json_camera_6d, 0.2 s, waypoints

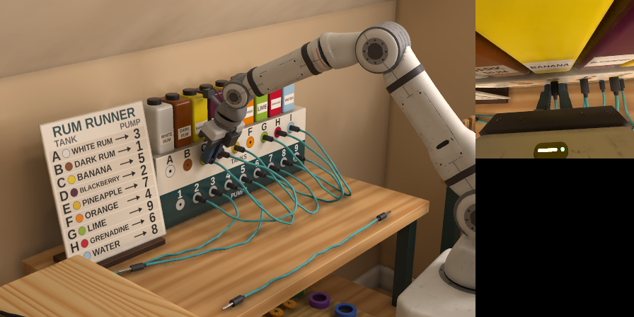R -73 -3 1870, -35 71 61, 67 -26 69, 15. Base. Camera 799, -1 -94 -34
{"arm": {"position": [-0.073, -0.003, 1.870], "rotation": [-0.651, -0.654, 0.385, 0.671, -0.260, 0.694], "gripper": 0.015}, "base": [0.000, 0.000, 0.000]}

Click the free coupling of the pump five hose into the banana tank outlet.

{"arm": {"position": [-0.072, -0.004, 1.869], "rotation": [-0.652, -0.653, 0.385, 0.671, -0.261, 0.694], "gripper": 0.030}, "base": [0.000, 0.000, 0.000]}
